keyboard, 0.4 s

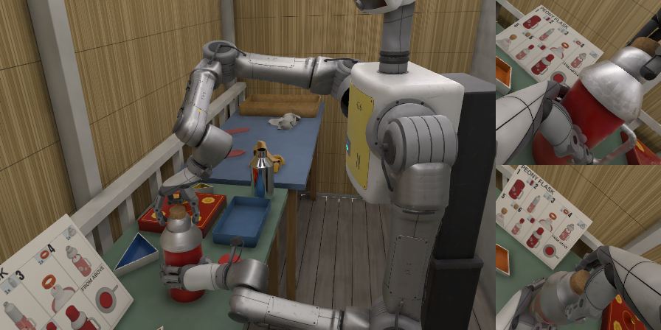R -204 540 916, 1 100 -1, -99 1 12, 68, tips 12 9 134, 25 93 136, 7 93 136, -11 44 70. L -203 682 918, -42 31 85, 90 0 44, 98, tips 10 5 133, 26 -110 133, 8 -109 136, -10 -109 132. Base. Camera 773, -2 39 92, 100 4 0

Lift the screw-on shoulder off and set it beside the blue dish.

R> a1 e45 x1 L> x15
